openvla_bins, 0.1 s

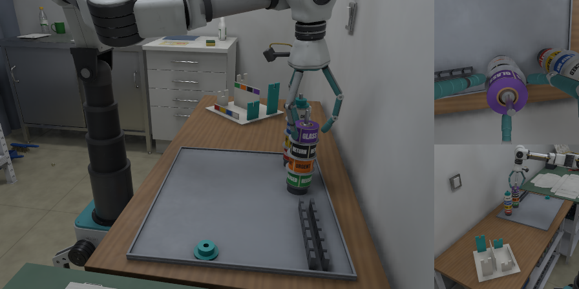R 204 -40 769, 8 87 49, 69 -40 60, 69, tips 0 -41 200, 35 21 199, -36 21 200. Base. Camera 466, 1 -91 -42

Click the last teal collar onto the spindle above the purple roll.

124 117 118 128 128 128 84 128 133 128 124 126 128 132 126 128 128 128 128
